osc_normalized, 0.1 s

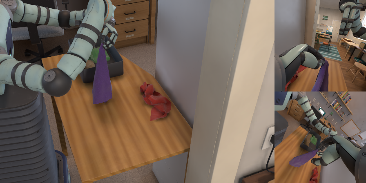R 446 -139 1196, -5 9 -99, 4 100 9, 40, tips 13 13 104, 18 66 105, 4 65 105. L 487 -55 1100, -57 -63 -53, -67 73 -13, 0, tips 13 -38 102, 17 -45 104, 4 -44 103. Base. Camera 367 -1332 1877, 16 76 -63, 98 -20 0

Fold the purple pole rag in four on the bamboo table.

[0.003, -0.065, -0.023, 0.012, 0.024, -0.085, 0.01, 0.000, 0.000, 0.000, 0.000, 0.000, 0.000, 0.000, 0.000, 0.000, -0.001, 0.011, 0.028, 0.010, -0.076, -0.024, 1.00, 0.000, 0.000, 0.000, 0.000, 0.000, 0.000, 0.000, 0.000, 0.000, 0.000, 0.000, 0.000]
